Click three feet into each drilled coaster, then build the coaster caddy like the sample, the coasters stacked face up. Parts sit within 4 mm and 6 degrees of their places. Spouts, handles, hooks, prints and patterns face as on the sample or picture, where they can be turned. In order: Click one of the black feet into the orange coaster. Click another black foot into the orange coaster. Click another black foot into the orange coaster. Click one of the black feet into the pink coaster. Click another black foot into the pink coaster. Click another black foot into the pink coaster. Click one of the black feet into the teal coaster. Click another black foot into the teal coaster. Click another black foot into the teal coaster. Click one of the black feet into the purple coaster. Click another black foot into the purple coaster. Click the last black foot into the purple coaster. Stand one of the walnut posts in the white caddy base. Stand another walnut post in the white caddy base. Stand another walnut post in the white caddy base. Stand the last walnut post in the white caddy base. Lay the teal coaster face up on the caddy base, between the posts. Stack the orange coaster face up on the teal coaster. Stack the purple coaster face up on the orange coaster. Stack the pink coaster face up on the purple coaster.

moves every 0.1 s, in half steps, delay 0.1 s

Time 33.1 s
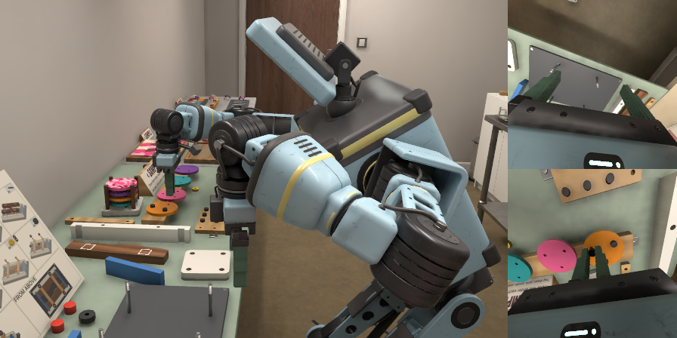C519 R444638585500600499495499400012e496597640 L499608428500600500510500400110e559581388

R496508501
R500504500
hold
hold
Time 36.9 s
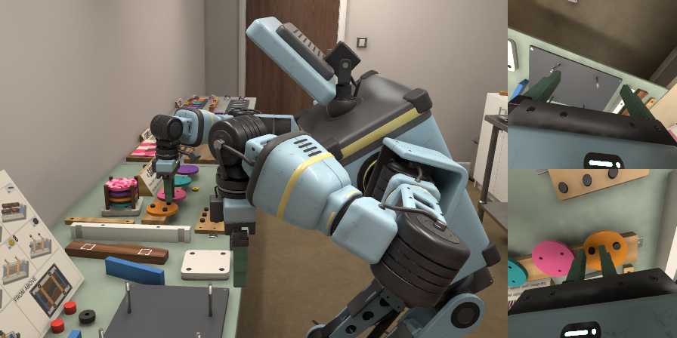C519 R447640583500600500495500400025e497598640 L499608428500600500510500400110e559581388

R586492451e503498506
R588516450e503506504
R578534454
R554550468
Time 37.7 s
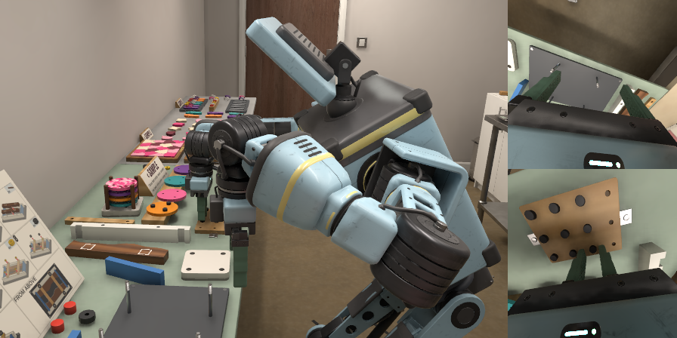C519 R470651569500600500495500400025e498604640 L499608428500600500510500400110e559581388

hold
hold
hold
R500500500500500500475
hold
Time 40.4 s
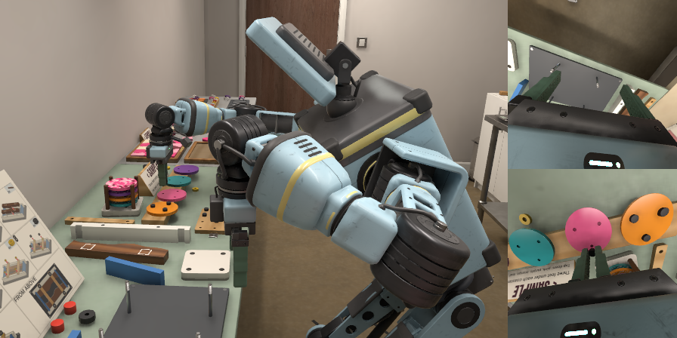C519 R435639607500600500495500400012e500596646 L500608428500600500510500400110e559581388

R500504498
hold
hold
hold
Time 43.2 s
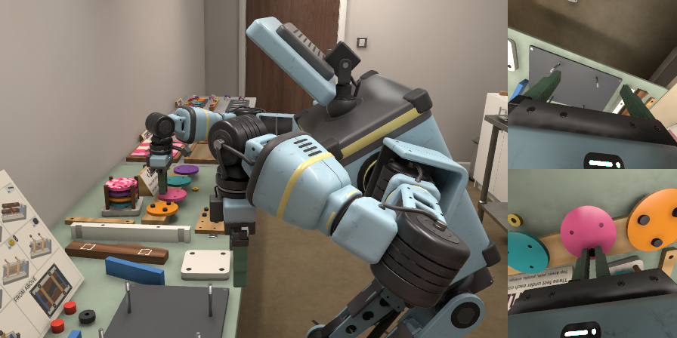C519 R435645606500600500495500400012e501598646 L499608428500600500510500400110e559581388

hold
R496500501
R492500501
R490500501
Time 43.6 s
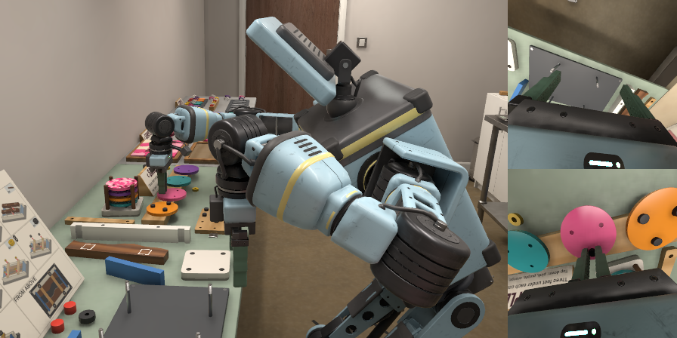C519 R435645607500600500495499400012e501598646 L499608428500600500510500400110e559581388

R490502501
hold
hold
hold
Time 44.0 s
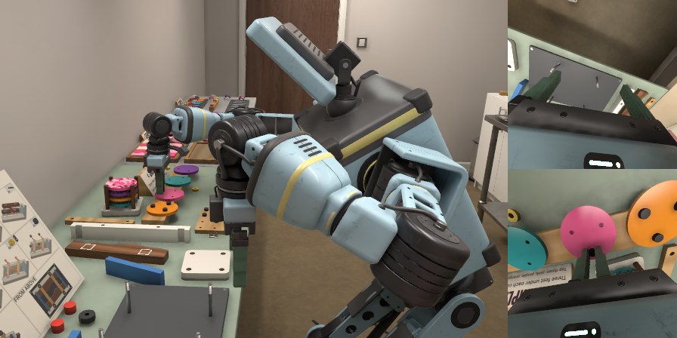C519 R433645607500600500495500400012e500598645 L499608428500600500510500400110e559581388

hold
hold
hold
R500500500
hold
hold
R500500500500500500513
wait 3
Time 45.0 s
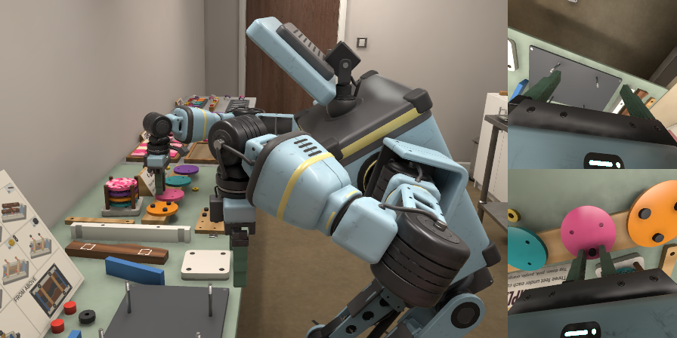C519 R433645607500600500495500400025e500598645 L499608428500600500510500400110e559581388

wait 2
R500490500
R504478497
R520468483
R540468468
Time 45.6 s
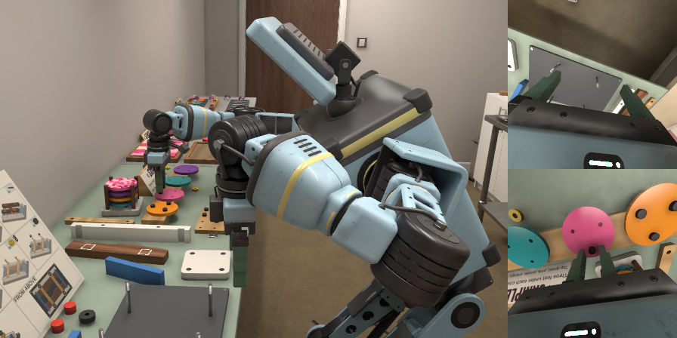C519 R435641605500600500495500400025e500597645 L499608428500600500510500400110e559581388

R557478451
R572488441
R578496438e510498513
R579498435
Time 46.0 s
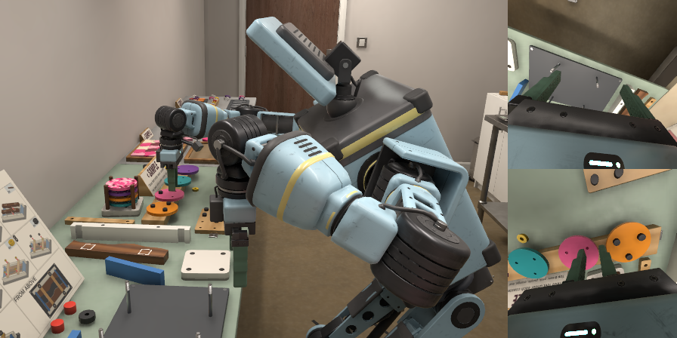C519 R449638594499600500495500400025e502596648 L499608428500600500510500400110e559581388

R579500435
R579502433
R577504436
R577506436
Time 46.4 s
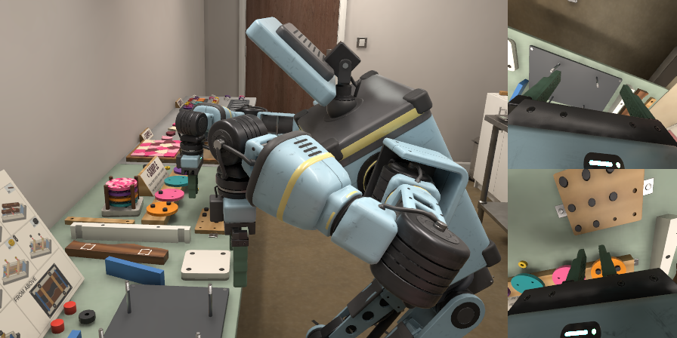C519 R466638580500600500495500400025e501598647 L499608428500600500510500400110e559581388

R572520441
R563536448
R541550465e494522489
R522554483e499518494
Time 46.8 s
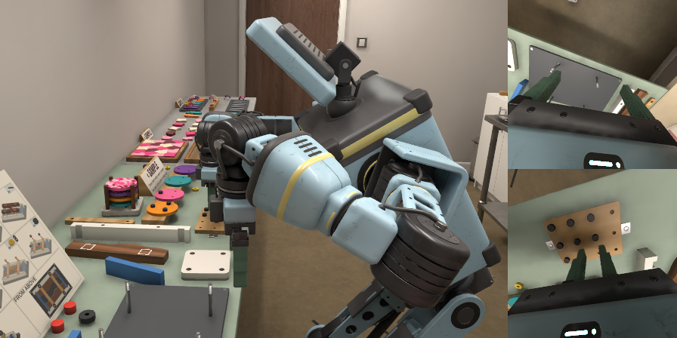C519 R479645569500600500495500400025e499602643 L499608428500600500510500400110e559581388

R507542495
R502528500
R500514500
hold
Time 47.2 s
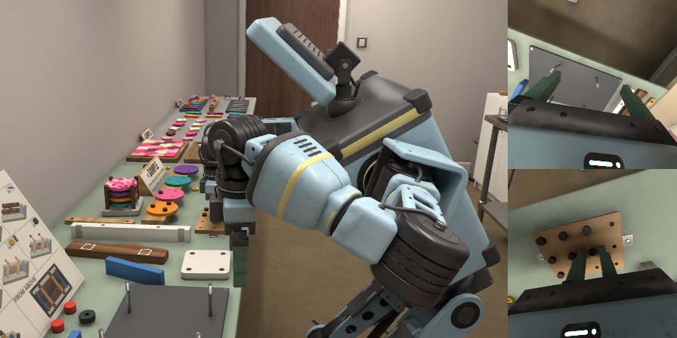C519 R481652569500600500495500400025e499604643 L499608428500600500510500400110e559581388

hold
hold
R498498500500500500475
hold
R500500500
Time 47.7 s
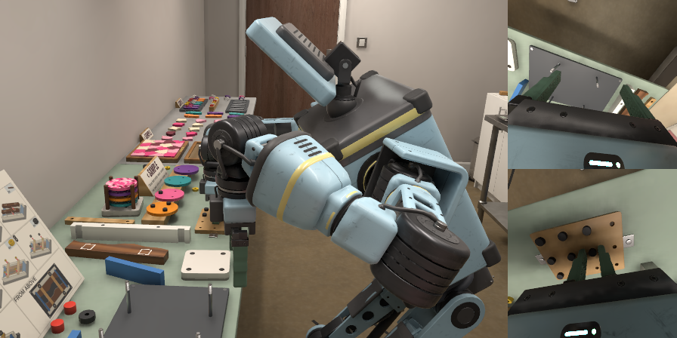C519 R480652569500600500495500400013e499604643 L499608428500600500510500400110e559581388

hold
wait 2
R500488500
R498472502
R491448507
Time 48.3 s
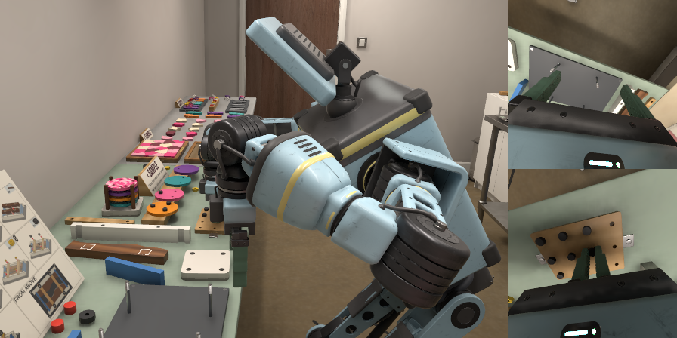C519 R480650569500600500495500400012e499603643 L499608428500600500510500400110e559581388

R478434517
R455438537
R434454557
R423476568
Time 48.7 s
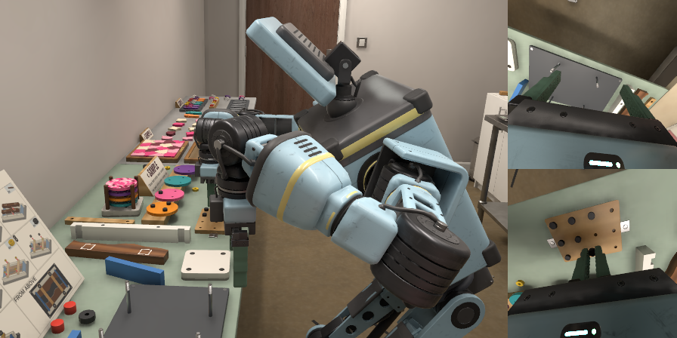C519 R473638574500600500495500400012e500597646 L500608428500600500510500400110e559581388

R418492573
R416500573
R417502569
R427506564e500490502
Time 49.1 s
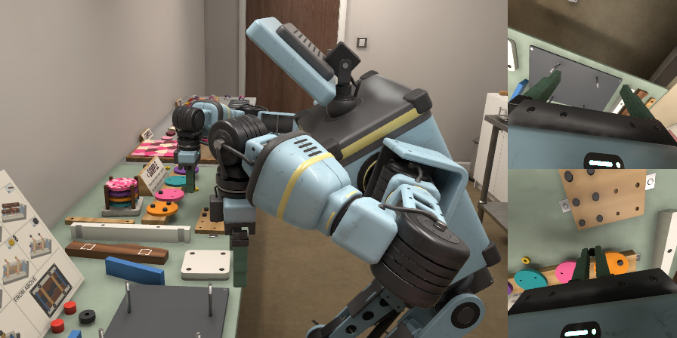C519 R456636590501600499495499400012e503597648 L499608428500600500510500400110e559581388

R439508552
R457512537
R475516520
R489516510
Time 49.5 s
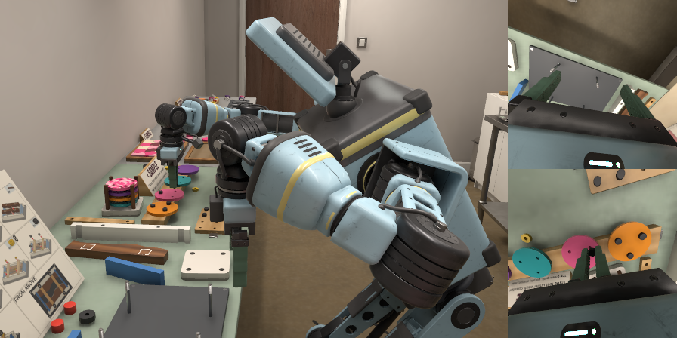C519 R444638600500600499495499400012e502596648 L499608428500600500510500400110e559581388

R496510503
hold
hold
hold
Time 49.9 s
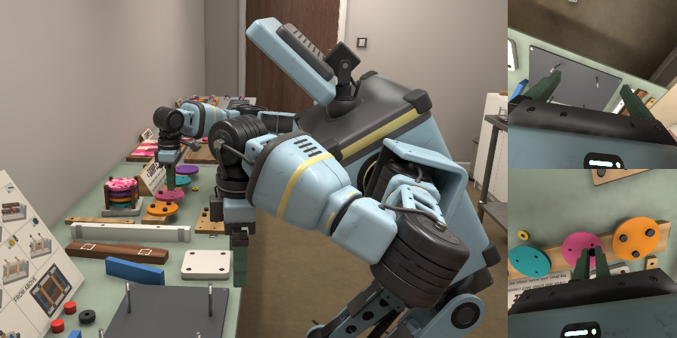C519 R443640600500600500495500400012e502596648 L499608428500600500510500400110e559581388

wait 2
R502512500
R502522500
R502522500
R502516500
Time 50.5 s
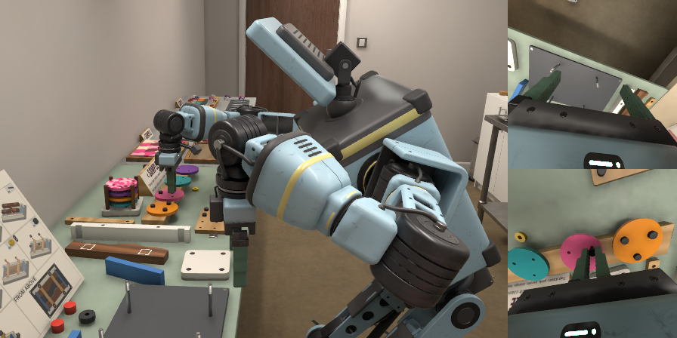C519 R444643600500600500495500400012e503598648 L499608428500600500510500400110e559581388

R500514500
R500512502
R500512500
R500516500
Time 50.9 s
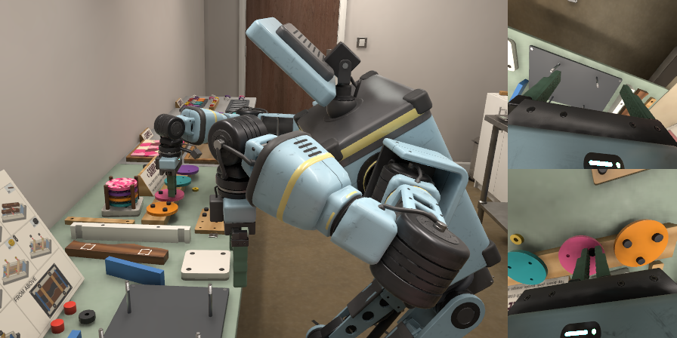C519 R444645600500600500495500400012e503599649 L499608428500600500510500400110e559581388

R500520500
R500528500
R500530500
hold
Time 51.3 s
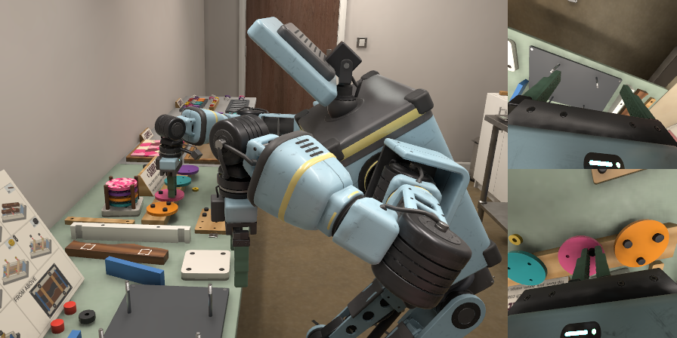C519 R444646600499600500495499400012e503599649 L500608428500600500510500400110e559581388

R500520500
R500510500
R500504500
R500500500
R500498500
